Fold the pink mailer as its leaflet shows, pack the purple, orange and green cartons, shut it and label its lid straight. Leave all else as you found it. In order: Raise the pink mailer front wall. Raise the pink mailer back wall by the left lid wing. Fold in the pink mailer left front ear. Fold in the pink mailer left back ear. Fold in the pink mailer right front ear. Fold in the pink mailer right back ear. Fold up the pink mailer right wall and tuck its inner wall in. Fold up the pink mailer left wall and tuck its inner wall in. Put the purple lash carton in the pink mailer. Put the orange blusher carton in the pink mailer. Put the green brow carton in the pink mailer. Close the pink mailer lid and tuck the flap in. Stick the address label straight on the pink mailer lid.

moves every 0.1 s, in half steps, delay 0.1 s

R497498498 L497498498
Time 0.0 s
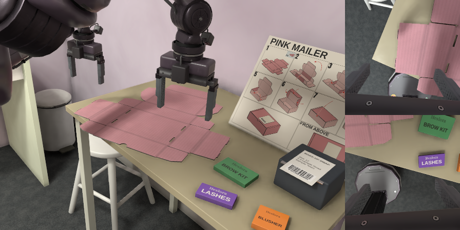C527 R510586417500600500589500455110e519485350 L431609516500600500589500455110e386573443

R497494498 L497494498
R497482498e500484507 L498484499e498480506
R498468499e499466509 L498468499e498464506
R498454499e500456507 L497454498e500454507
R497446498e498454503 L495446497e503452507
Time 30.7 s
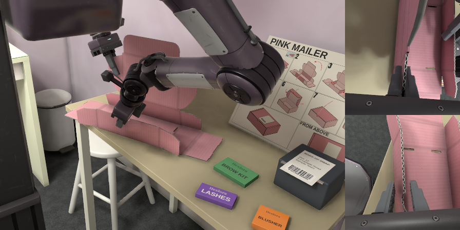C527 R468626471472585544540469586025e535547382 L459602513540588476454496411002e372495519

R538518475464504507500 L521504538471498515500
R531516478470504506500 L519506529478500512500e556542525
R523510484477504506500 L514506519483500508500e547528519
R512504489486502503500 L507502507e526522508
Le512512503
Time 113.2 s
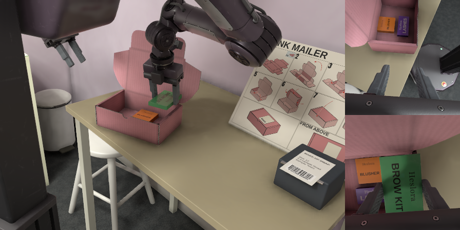C527 R497611485510598518589500455064e542542419 L427592507555579472454500411044e333505486

R431514536e458478571
R457522522e469492540
R481518507
hold
R502498497
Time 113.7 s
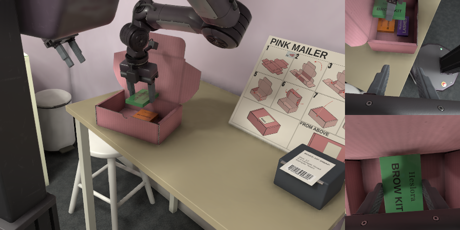C527 R481615494510598518589500455064e532539435 L426592507555579472454500411044e333505486

hold
R499500497
R500512500
R502526501
R503542499
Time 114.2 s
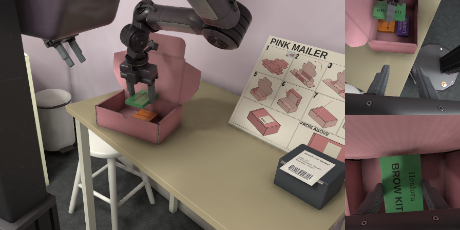C527 R481617494509598518589500455064e532539434 L426592507555579472454500411044e333505486

R504552498
R502552497
R499544497
R499530497
R499516497500498500510
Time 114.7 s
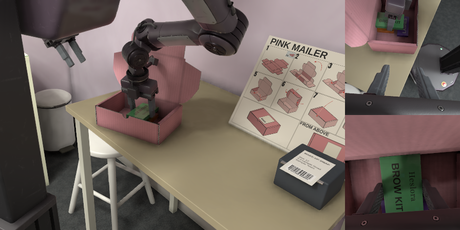C527 R481630495509598518589500455064e530542433 L427592507555579472454500411044e333505486

hold
R501500498
hold
hold
hold
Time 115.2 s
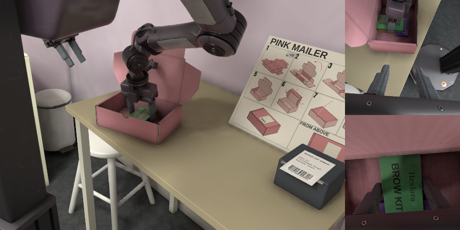C527 R481632495509598518589500455074e529543433 L427592507555579472454500411044e333505486

hold
hold
R501478496
R501456496e508488505
R496434488e510484507
R495420475e512486503
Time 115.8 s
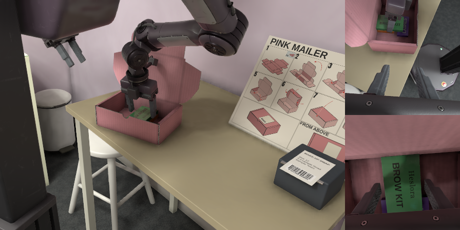C527 R481628495509598519590500455074e530542433 L427592507555579472454500411044e333505486

R505418463503494502500e530482491
R525430452506486502472e559466479 L504494501
R557458446508474505500e591458438 L531472523494500498500
R582486444512462510500e605456387 L559448546487498498500
R594498445515456510500e602448359 L574438556486498500500
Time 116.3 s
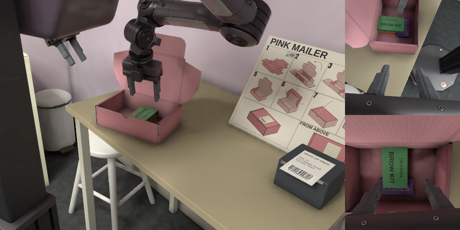C527 R486609485505597524594504466071e544534426 L429590510555578470455498411044e335507488

R595498447517456511500e580438356 L572440557487500498500
R590496447517456511500e557432363 L573452560485500497500
R589496448517456511500e536430376 L571470559485498497500e594508562
R592492458518456509500e520432396 L562492548488498497500e586496554
R594486471518456509512 L546506535491500499500
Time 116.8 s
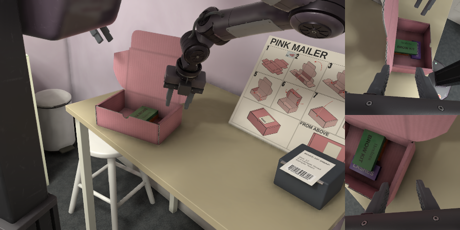C527 R511609471483592535598516507046e564518388 L449577526557572460455486412044e356513503

R587474500518456509500 L524508518
R578462530517456511500 L507502504
R559454556515456510500
R541450575515456510500 L496500499
R530450585515456510500
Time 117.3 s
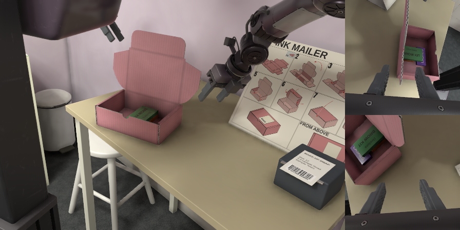C527 R534601474459583537585520549058e565509381 L456578531557570457455482412044e365513508

R528450585516456508500
R529450584518456509500e491490626
R527452580515458510500e477476640 L498498496
R524458566512464508500e463472636
R517468550511474505500e460474615
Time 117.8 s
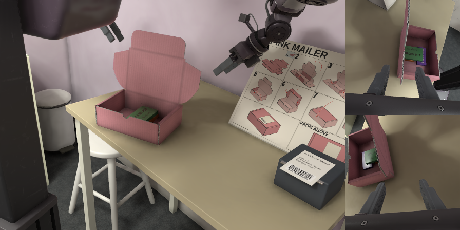C527 R543588497437573528555517582058e564508410 L456578531557570457455483412044e365513508

R510480525506488502500e471486570
R502492504503496499500e485496531
hold
hold
hold
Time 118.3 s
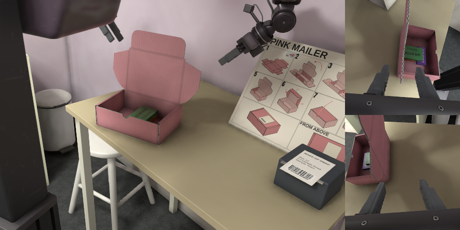C527 R545583504432570523544513589058e559504424 L455578531557570457455483412044e364512508

hold
R494500498
L497500498
hold
L496498495
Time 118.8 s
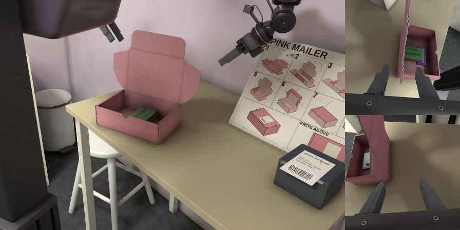C527 R545584504432570523544514589058e559504424 L455578532557570457455483412044e365513508

L498498496
hold
L504506493
L514518485
L525530476
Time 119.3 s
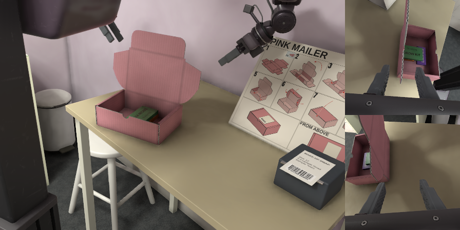C527 R545584504433570523544514589058e559504424 L456579531557570457455483412044e365514507

L533540472
L538548468
L539550466
L535544468500500500460
L525534476500500500460
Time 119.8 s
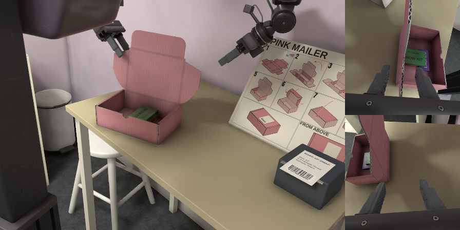C527 R545584504433570523544514589058e559504424 L465590524557570457455482412044e369519507

L514520485501498498460
L505508492501498498462
R488504497 L499500494503500499500
R476518501 L497496493506500499500
R462532504 L496498492507500497500
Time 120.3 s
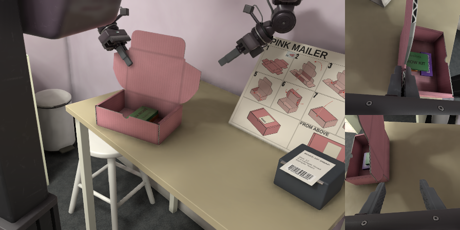C527 R545584504433570523544514589058e559505424 L469595520558570458456483412003e371523506

R450540507 L496498495
R445546507
R445548507
R449534490
R454510460
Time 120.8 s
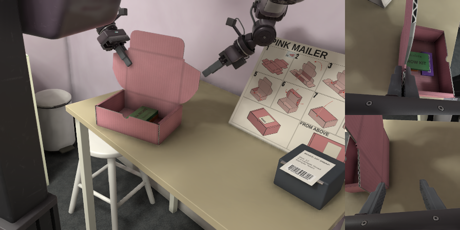C527 R532596507432570523544514589058e556513424 L469595520559570459455486412003e369523505

R455492441
R445486445
R432490465
R421492493
R425494515
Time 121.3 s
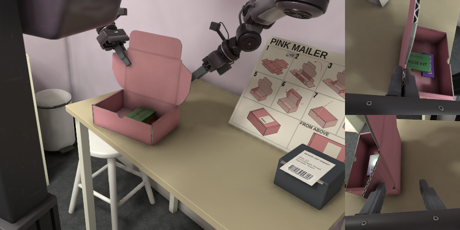C527 R519596496433571523545513588058e561516410 L468595519558570458454486412003e370522506

R443498525
R466498523
R485498509
hold
hold
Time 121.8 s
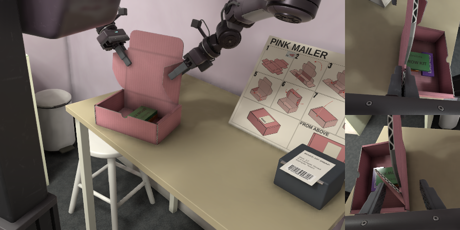C527 R506596500433570523544514589058e559518413 L468595520559570459455486412003e369523506

R498498499500502500460
R498498499500502500460
R498498499502500501460
R498500499
hold
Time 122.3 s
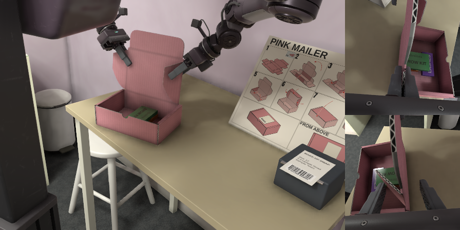C527 R506595500433570523545513589057e559519413 L469595520559570460455486412003e370523506

R499500497498500499460
R501500498498500499472
hold
hold
hold
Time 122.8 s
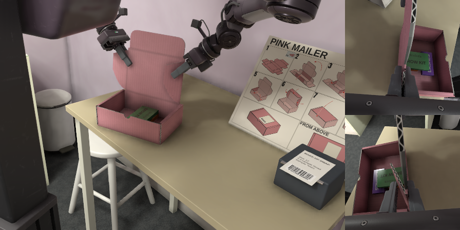C527 R506596500432570523544514589009e559519414 L469595520559570459455486412003e369523505

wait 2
L497498498500500500540
L497498498500500500540
L497498498500500500540
L499498497500500500540
L499498497500500500537
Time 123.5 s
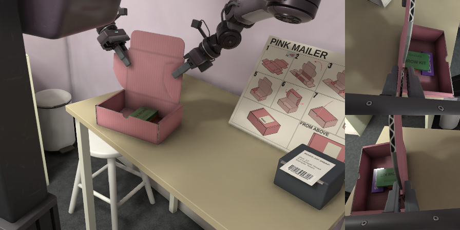C527 R507596500432570522544514589006e559519414 L468595520559570459455486412021e369523505

hold
hold
hold
hold
hold
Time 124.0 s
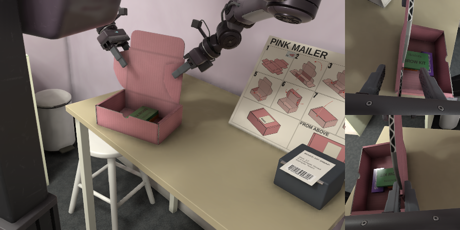C527 R507596500432570522544514589006e559519414 L469595520559570459455486412058e370523506

L492490504
L476474518
L458456535
L444442545
L446448560
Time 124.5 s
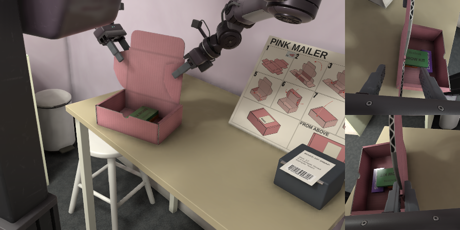C527 R507596500432570522544514589006e559519414 L462588526559570459455486412058e365518506

L460474579
L483506577e567472532
Re501494506 L504534560e582482528
R501498498 L520554528
L531566489
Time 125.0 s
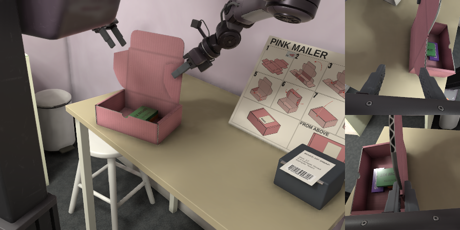C527 R506596500432570523544514589006e559518414 L456587543559570459455486412058e376512511

L520554458
L494520436
L481494427
L492486425
L518490428
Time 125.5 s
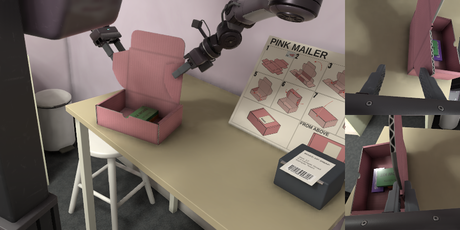C527 R506596499432570522543514589006e559518414 L458597531559570460455487412058e368519507

L545494436
L555494453
L551496469
R497498498502502501500 L536498485
L514500493
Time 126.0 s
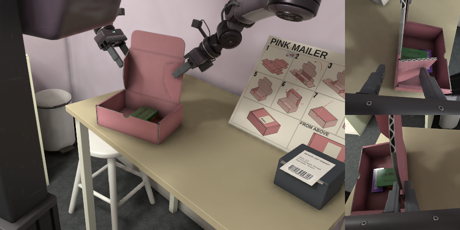C527 R507596500432570523544514589006e559518413 L468595519558570459455486412058e369522506

hold
hold
L498498499500498500460
L501498498500500500460
R498498499 L501498498500500500460
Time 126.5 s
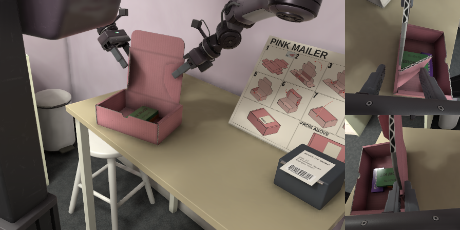C527 R506596500433570523545514588006e560518413 L469595519559570459455486412058e370523506

hold
hold
L498500499500500500460
L498500496500500500490
L498498496500500500490
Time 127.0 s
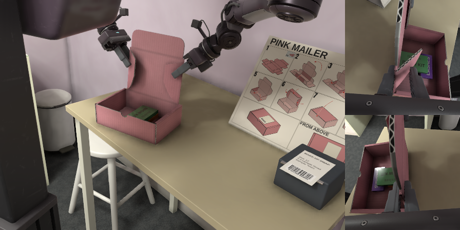C527 R506596500432570523544514589006e559518413 L469596519558570459455486412019e370523506

L499498497500500500490
L499498497500500500490
L499498494500500500490
hold
hold
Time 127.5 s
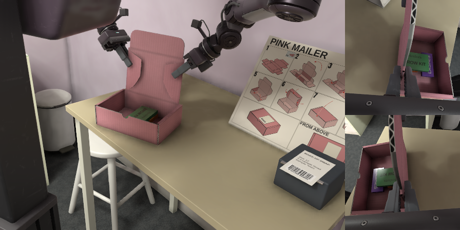C527 R506596500432570522543514589006e559518414 L469596519558570459455486412006e370523506

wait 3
L501498498500496500540
L501498498500496500540
L501498498502498501540
L499498497502498501540
L499500497500498500540
L499500497500498500540
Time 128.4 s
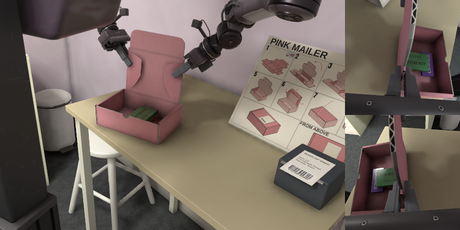C527 R507596500432570522543514589006e559518414 L469595519558570459454486412005e370522506

L499498497500496500540
L499498497500496500540
L501498498500498500540
L499500497502498501532
L499500497
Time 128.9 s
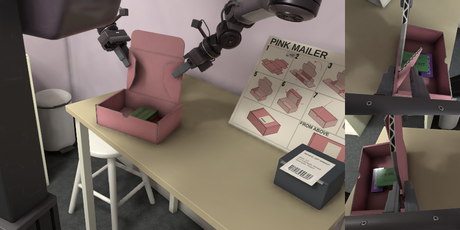C527 R507596500432570523545514588006e559518413 L469595519559570459455486412032e370523506

hold
hold
hold
R498498499500496500500
R499498497502490501500
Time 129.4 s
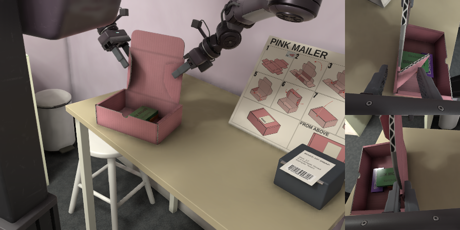C527 R506596500432570523545514588006e559518413 L469596519559570460456486412050e370523506

R498498496502490501500
R498498496
L493490503502500501500
L481474511505500503500
L467458521507502507500
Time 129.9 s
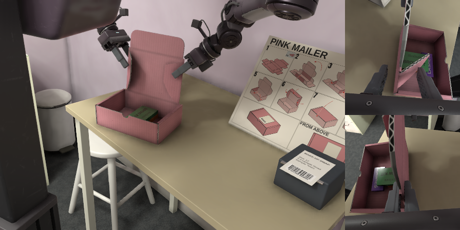C527 R506596500431570520540514591006e559517415 L468594520558571460456487411050e368521506

L457444529508502510500
R496498492507498497500 L461436534509500511500
R492498483518500490500 L475432538509500511500
R489498473528500487500 L494428539509502511500e527454525
R488498468532500485500 L514428538511502512500e543438533
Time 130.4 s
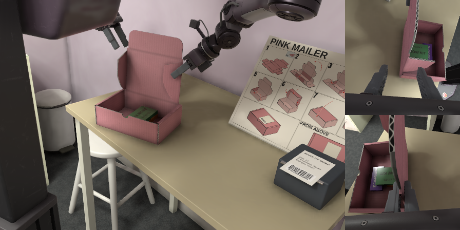C527 R505596499433571524540506591006e560518411 L460580528552578466456490411050e365513508

R488500471532500485500 L534440510510502514500e546444525
R489504473530500487500 L550458461510502514500e539470516
R487506472530498487500 L555474424513502513500e534480513
R485506471533498486500 L557476413513500513500e542478513
R488504478524500489500 L559480414511500512500e555470515
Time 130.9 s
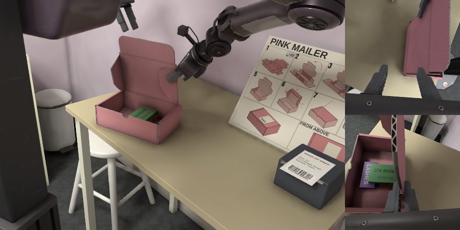C527 R502597491445569547538471588006e563517392 L471566523540588475456494411050e376500514

R493500488511500495500 L561488418511502512500e571466516
L563504429511502512500
R500500500 L565522438511502512500e597488506
L566534443511502512500e605482500
L565536445511500512500e609492491
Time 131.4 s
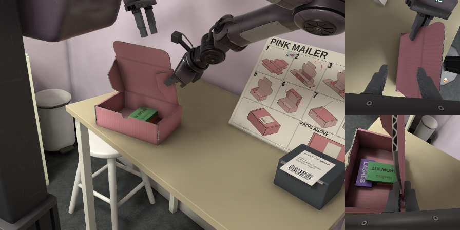C527 R501597489447567552537463585006e564518390 L487566504529594483455498411050e393495516

R498500496504500498500 L544530445509500508500e581502489
R494500494507500497500 L506520447509500501500
R491500492509500497500 L479514452509500497500
R489502491511500495500 L469516453509500494500
R491504492512500493500 L472526455510500492500
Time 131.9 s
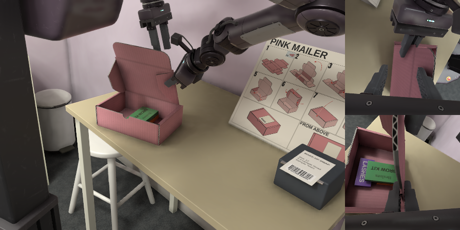C527 R501598488449566554536459584006e563518388 L495574490524597492455504411050e408495514

R496504492513500494500 L475534455512500493500
R496502492516500494500 L479542460513502494500
R497502491516502494500 L482548466516502494500
R494502491516502494500 L483552475517500492500e502540494
R491504489517500492500 L485554483517500492500
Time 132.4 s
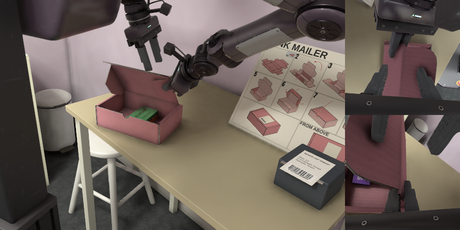C527 R499600485453562563532446577006e563519384 L490583480531595504456518412049e406501514

R488506485520500492500 L488554490520500492500
R488508482521500490500 L492554495523500491500
R488510482523498491500 L495552497524500489500
R488514482524498489500 L496548499525500488500
R487516484527498489500 L496544499528500487500
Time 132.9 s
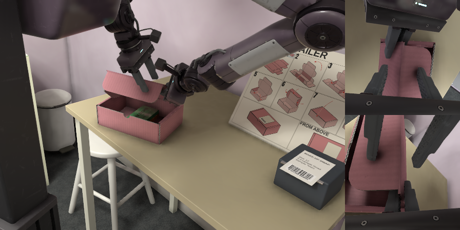C527 R498603482460553575526429565006e561522380 L488596476540589521458538417050e408511512

R485516483527498489500 L496542499528500487500
R486522481528498487500 L496538499529500485500
R486526481532496485500 L493534496532500485500
R488524482529496485500 L493530496530500487500
R489522483522498488500 L497524498525500488500
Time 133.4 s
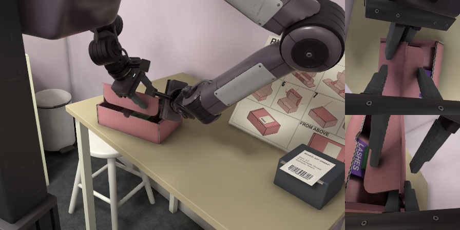C527 R496608479466535587515411542006e556531379 L487607474550576541465562430050e415515508

R492516487514498493500 L497514501517500492500
R492510490507498497500
L498500506
hold
hold
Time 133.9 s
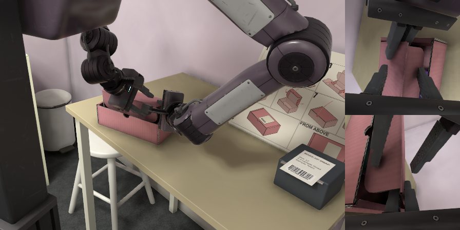C527 R495611478468526591510405531006e552536379 L486610473554568550468571438050e424515505

L497500501488500507500
L496502495475500512500e452506519
Re504498508 L496502492468500515500
R494504494498496499511 L494500491467500517506
L494496494468500515500e457506510
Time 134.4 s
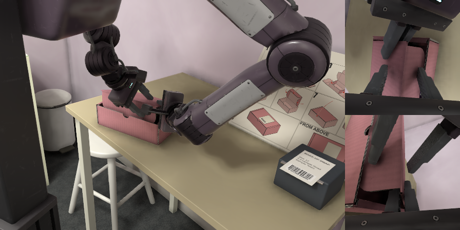C527 R495611477468526591510405531006e553536380 L485611472548579538463558427050e415517508

R496502495500498500500 L496494495468500515500
L496496495478500512500
L495500497486500507500
L495502497489500505500
R500498500 L495502497489500505500
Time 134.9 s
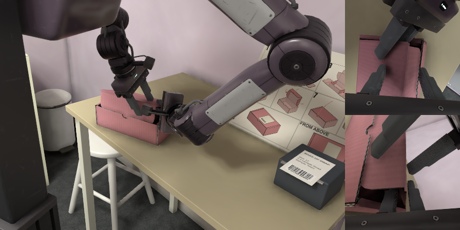C527 R495612477467527590509406532017e553536380 L485611470538591518458535416056e408518510

R514498493501506498500 L495504497489500505500
R534498484501512498500 L495504497491500506500
R550498475501516498500 L495504497495500504500
R561496466502518497507
R564492446502520497500
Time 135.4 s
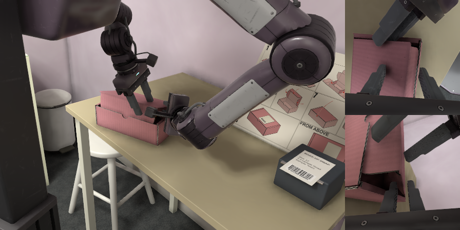C527 R502612474474527593511405530017e553535377 L484611470534593511456526414056e407518510

R563488426502520497500 L497502498
R561486418502520497500 L496514495497500501500
R561484415502520497500 L494528491
R561484415502520497500 L494530494497500501500
R561486415502520497500 L495528497
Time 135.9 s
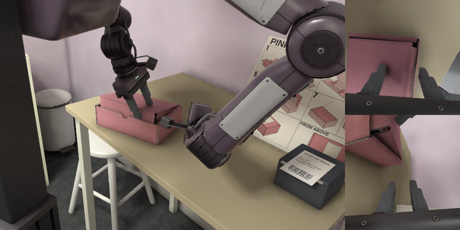C527 R522608452494526596513404526024e555525363 L484615469534594510456525414056e407520509

R561486415503520495500e500480481 L497524498
R561484415505520496500 L497522498
R559482417504520498500e494484472 L497516498
R557484418502520497500e490484465 L497512498
R550486428502518497500e488488468
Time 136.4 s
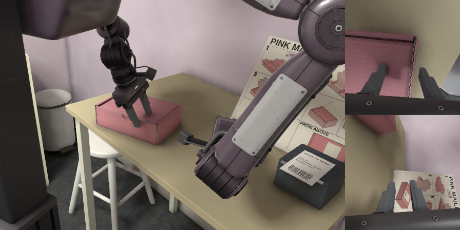C527 R537605431511523597515404522024e554520358 L484621469534594510456525414056e407522508

R543490438502516497500e487490472
R542490444501514498500e485490468 L497502498
R540490443501514498500e478486457 L495482497
R540488443502514497500e471486452 L496458495e502480508
R542488437502516497500e467486452 L497448498
